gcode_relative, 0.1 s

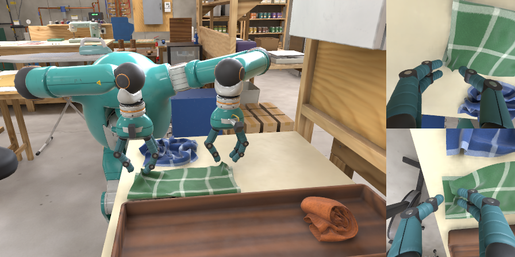R 573 50 846, 0 1 -100, 13 99 1, 25, tips 0 -22 145, 12 21 147, -12 20 146. L 562 290 846, 0 0 -100, 4 -100 0, 30, tips 0 24 145, 12 -23 146, -12 -23 146. Base. Camera 1220 83 1219, -91 16 -39, 18 98 -1

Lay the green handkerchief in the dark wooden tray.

T1 G91 G1 X-9.1 Y-2.0 Z7.4 A-0.1 B0.0 C7.3 S25.6
T2 G91 G1 X5.9 Y-15.4 Z4.1 A0.4 B-0.1 C-0.8 S30.8
